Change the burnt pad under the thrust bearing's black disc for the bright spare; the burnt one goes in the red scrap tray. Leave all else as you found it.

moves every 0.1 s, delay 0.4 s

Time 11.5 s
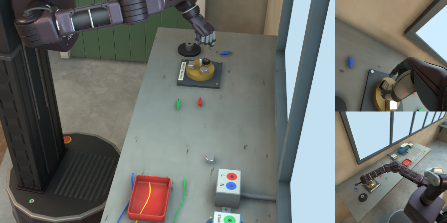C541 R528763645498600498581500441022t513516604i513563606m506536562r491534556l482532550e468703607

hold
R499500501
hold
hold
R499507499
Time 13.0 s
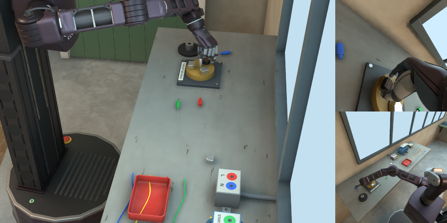C541 R529775640491599489578500438021t513516604i513562606m506536562r491534556l482532550e469711613

Rt500506498i501491497r500500499l500500499
Rt501514496i502484494m500500498r500500497l500500498
Rt501519494i503479492m500500497
R499498501l501500498
R499491501m500500497r500500498l501501498
R500483502m500500497r500500498
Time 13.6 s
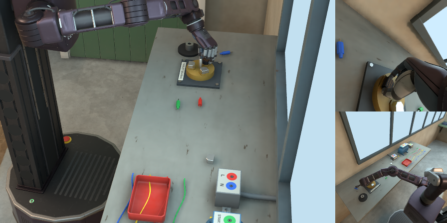C541 R529776640491599489578500438013t513521604i513555605m506536562r491534555l482533550e469711613

R501472502t502518495r500500498l500500498e497482502
R502466497m500500497r500500498l500500498e496475501
R496469479500502500500e496469481
R488478459500503500500i503481493m500500497r500500498l500500498e497470458
R483486446500504500500
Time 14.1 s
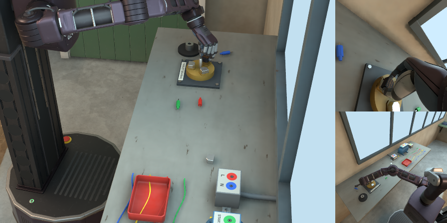C541 R530772641491599489578500438012t513521604i513554605m506537557r491534552l483533547e469710613

R482488444500504500500
R481489445500504501500m500501499r500501498l500501499e486472455
R481491446500504501500e482470462
R481492445500504501500e481476461
R482494444500504500500e480484458
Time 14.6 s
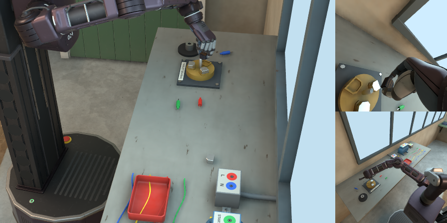C541 R526760624492599489576499435012t513521604i513554605m506537554r492534549l482533544e467696600

R482496444500504500500
R482497444499504500500
R482498445499504501500
R482498445499504501500
R481499445500504500500
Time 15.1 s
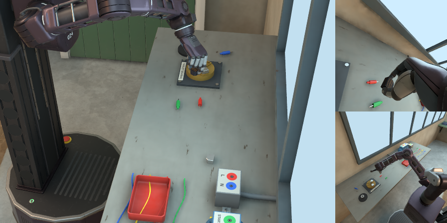C541 R517757596491599491571500430012t513521604i513554605m506537553r492534548l482534543e458684579

R481499445500504500500
R482499445499504500500e471501468
R482499445499503500500
R482499445500504500500e468512467
R482500446500504500500e468517468
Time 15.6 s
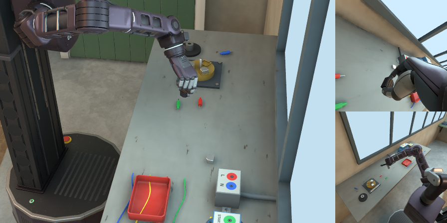C541 R508756568490599491566500425012t513521604i513554605m506537553r492534548l482534543e446682558

R482501445499504500500e468520470
R482502445499504500500e469521473
R482503446499504500500e470524476
R482505446500504500500e472526479
R482507446500503500500e475525483
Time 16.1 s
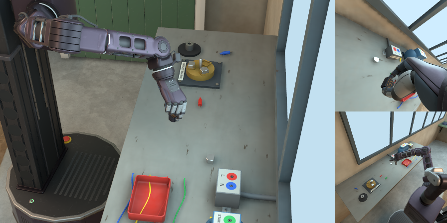C541 R499756540489599492561501421012t513521604i513554605m506537553r492534548l482534543e431687542

R482508445499504500500e477525486
R482509446499504500500e481524489
R482511447499504500500e485521492
R485517455499503500500e491519495
R488522465e497520496
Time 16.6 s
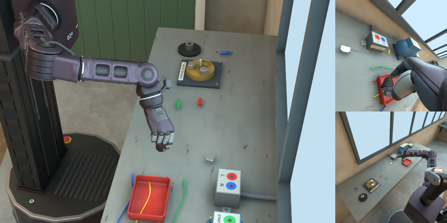C541 R490759512488599493556501417012t513521604i513554605m506537553r492534548l482534543e416698530

R493522480e498516498
R498519494500501499500e502511499
R500511501
hold
hold
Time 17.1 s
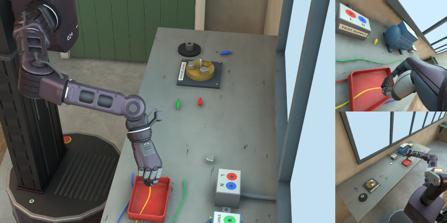C541 R483768488487599493552501415012t513521604i513554605m506537553r492534548l482534543e410709526

hold
R500508501
R501518500
R501522500
R501519501t500519494r500501499l500501499
R500514501
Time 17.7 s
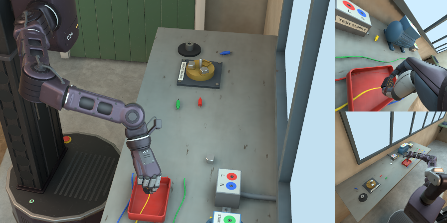C541 R482772488488599493551500414012t513521604i513554605m506537553r492534548l482534543e411712526

R499509501
hold
hold
hold
R500499501t501510498i501490498
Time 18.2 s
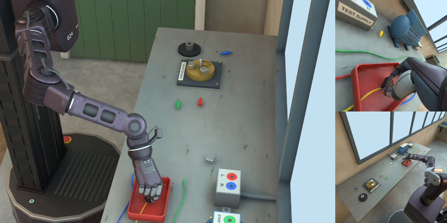C541 R483781487488599493551500414012t512521604i513554605m506537553r492535547l481535543e413715526

Rt501500500i500499500
Rt500498500i500502500
Rt500496500i500504500
Rt500495500i500506500m500499502r500500501l500500501
Rm500500505r500499503l501498504
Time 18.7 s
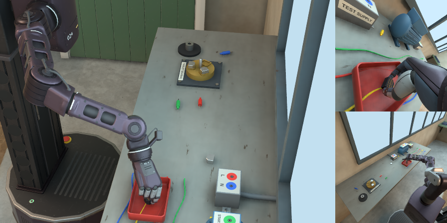C541 R483782487488599493551500414012t511521604i512555606m506537553r492535547l481535542e413716527

Rt501499500m500499506r500499506l500499503
Rm500499506l501498505
R499494502m499500505
R499485502r500500502l501499503
R500475501r500500502
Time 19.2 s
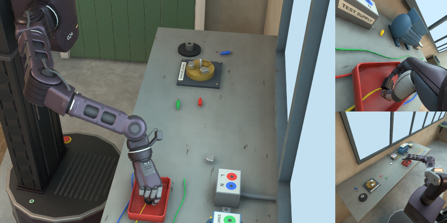C541 R483782487488599493551500414021t512515604i512561606m506537556r492535549l482534544e414716527

R500468501m500500501l500500501
R499464501r500500502l500500501
R499463501
R500468501
R500476501
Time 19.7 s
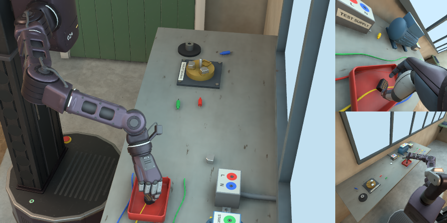C541 R483776487488599493551500414020t512516604i512562606m505537562r492534554l482532549e412714526

R500486501
R499493501
hold
hold
hold
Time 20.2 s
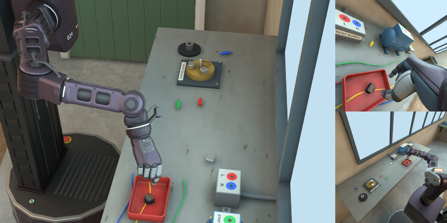C541 R483761487488599493551500414020t512516604i512562606m505536562r492534556l482532550e410709526

B502502505
B507507518
B513514536
B518521551
R504500503499500501500 B521524558
B521524558
